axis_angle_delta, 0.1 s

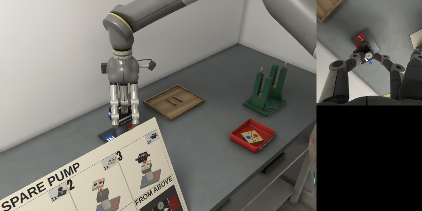R 706 -203 150, 0 0 -100, -41 91 0, 24, tips 0 -25 176, 30 122 159, 0 23 178, -30 125 157. Base. Camera 346 670 803, 22 -79 -57, -96 -29 3

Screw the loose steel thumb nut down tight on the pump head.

position: 0.0 0.0 0.0; rotation: 0.20 0.04 -0.98 0.1; gripper: 1.9; thumb: 0.0 0.4 0.0; index: 0.0 0.3 -0.3; middle: 0.0 -0.5 0.0; ring: 0.0 0.0 0.0
base: 0.0 0.0 0.0
